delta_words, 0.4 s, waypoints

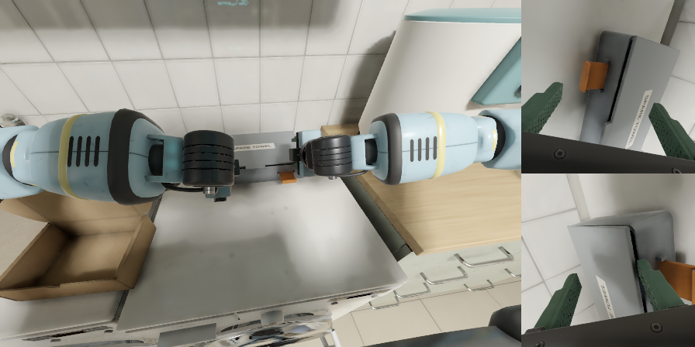R 109 317 434, -11 57 82, 7 82 -56, 66. L -103 307 328, -15 74 66, -10 -68 73, 101. Base. Head -7 43. Camera 426, 0 68 73, 100 0 0

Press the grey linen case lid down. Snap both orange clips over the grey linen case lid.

R left 6 up 9 near 44 tipnear 9 ccw 5 tipleft 3 open 34 L right 0 B500500500 E500500
